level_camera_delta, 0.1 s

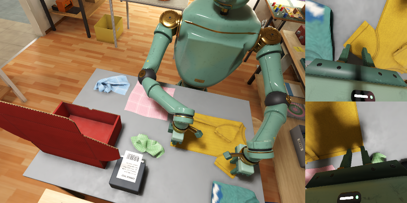R 156 752 360, 0 100 -1, -23 -1 -97, 27. L 410 750 233, 0 100 0, 24 0 97, 36. Base. Camera 784, 5 79 62, 100 -6 0

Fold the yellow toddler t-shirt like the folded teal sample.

R499511500 L500511499500500500500 B500500500
